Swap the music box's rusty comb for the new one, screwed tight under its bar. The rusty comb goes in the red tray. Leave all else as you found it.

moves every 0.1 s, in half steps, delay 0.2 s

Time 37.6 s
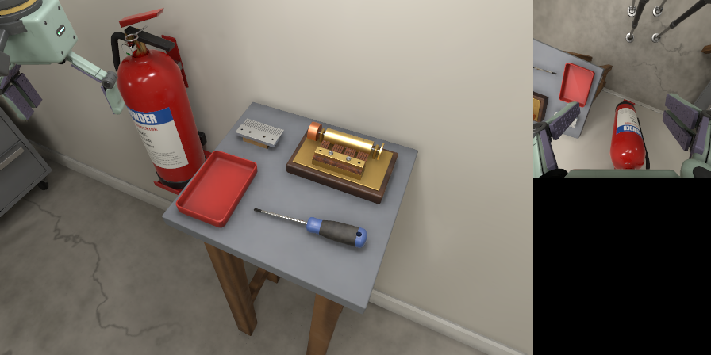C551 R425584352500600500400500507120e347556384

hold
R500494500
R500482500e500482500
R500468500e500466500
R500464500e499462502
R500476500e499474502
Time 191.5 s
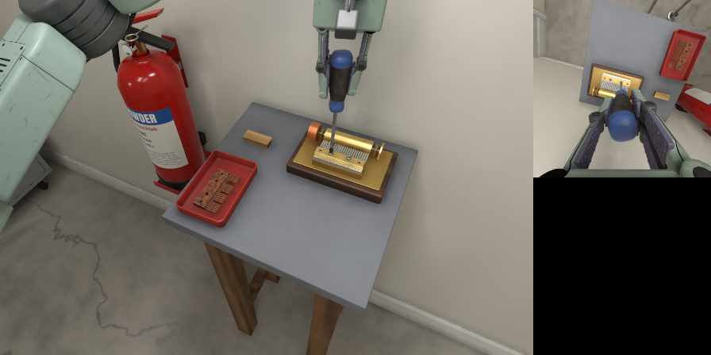C551 R521585364500600500402500521028e435554364

R504488497500438500500
R504494495500406500500
R507498494500388500500
R507498494500384500500
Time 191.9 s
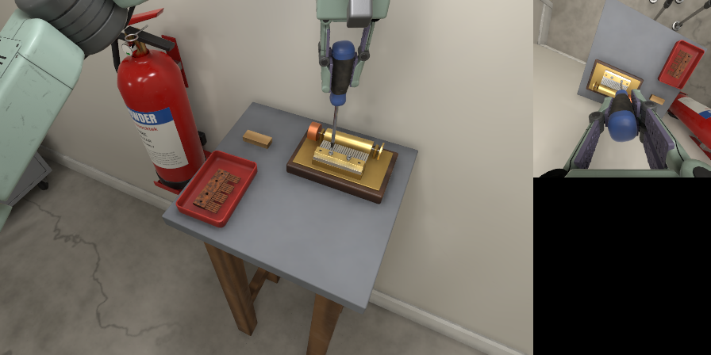C551 R521582364500600500401500488028e436550363

R508498493500382500500
R508496493501380498500
R507496494500382500500
R509496495500382500500
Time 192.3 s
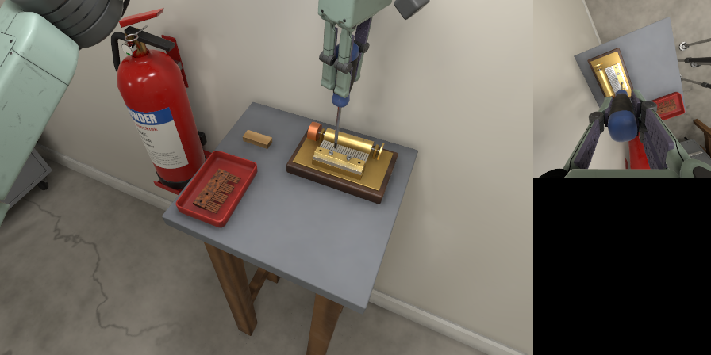C551 R523581362500600500443500418028e437546360

R509498495500380500500
R509498495500384500500e508494493
R509496495500384500500e508496493
R511498496500380500500e512502494
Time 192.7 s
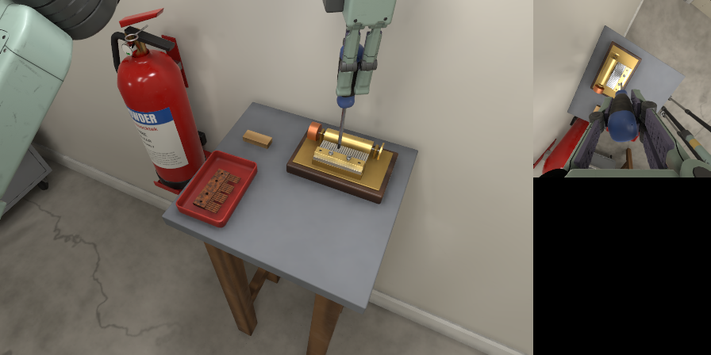C551 R524581361500600500514500401028e437543358

R510498498500380500500e511502496
R508498497500380500500e508496493
R508498497500380500500e509500495
R508496497500384500500
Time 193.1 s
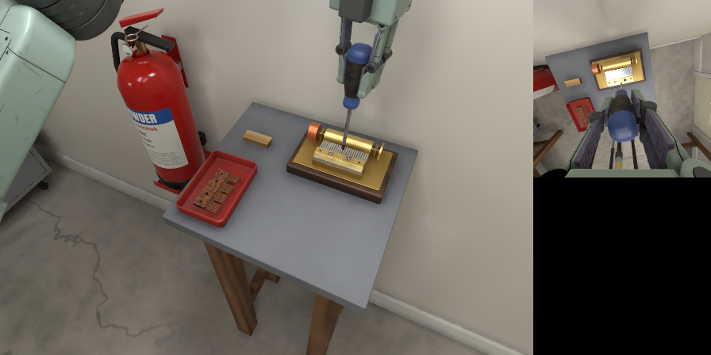C551 R526580361500600500584500445028e439543357

R510498498500380500500e509494491
R507498499500384500500e510504498
R505496498500404500500
R504498500500430500500
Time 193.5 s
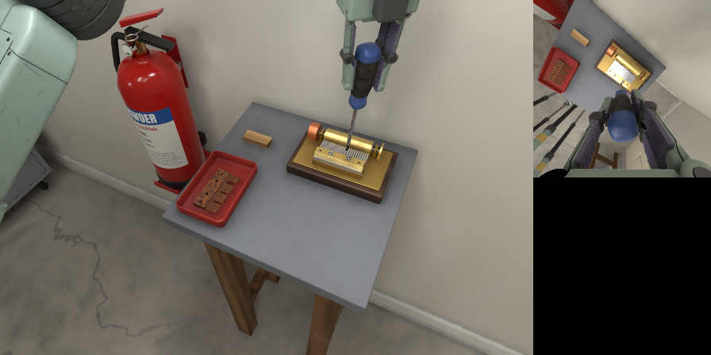C551 R528580360500600500592500539028e441543355

R503498499500462500500
R501500498500486500500
R500500500
hold
